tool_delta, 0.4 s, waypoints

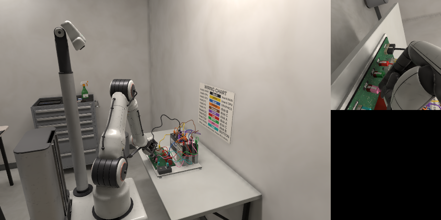R -79 751 1316, 58 79 21, -34 0 94, 0, tips 30 62 114, 24 68 177, 9 62 106, -14 57 94, -32 55 85. Base. Camera 814, 0 29 96, 100 1 0

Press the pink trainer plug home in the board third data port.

R505501503500500500500t501500500i500500500m500500500r500500500l500501500 B500500500
